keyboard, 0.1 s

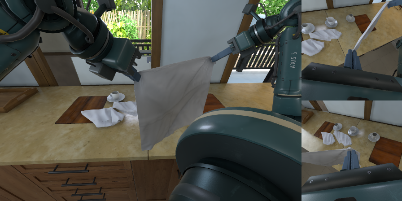R 253 112 464, -48 66 58, 77 0 64, 2. L -43 118 295, 39 69 60, 84 -1 -54, 2. Head -47 34. Camera 528, 0 55 83, 100 0 0

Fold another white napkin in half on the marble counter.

R> d3 f3 x2 L> d2 r1 x2
